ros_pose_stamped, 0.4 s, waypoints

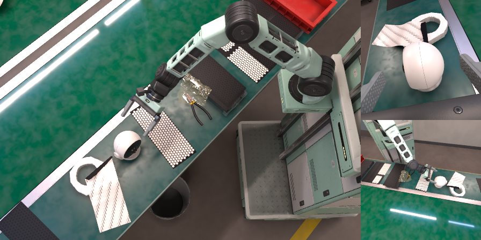R 883 -5 906, 56 63 -54, 71 -70 -7, 110. Camera 790 490 2241, -6 -35 -93, -100 3 5
pose: {position: {x: 0.8827, y: -0.0048, z: 0.9059}, orientation: {x: -0.815, y: -0.324, z: -0.430, w: 0.214}}
gripper: {position: 0.1100}

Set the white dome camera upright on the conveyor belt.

pose: {position: {x: 0.8811, y: 0.0016, z: 0.8549}, orientation: {x: -0.819, y: -0.316, z: -0.432, w: 0.207}}
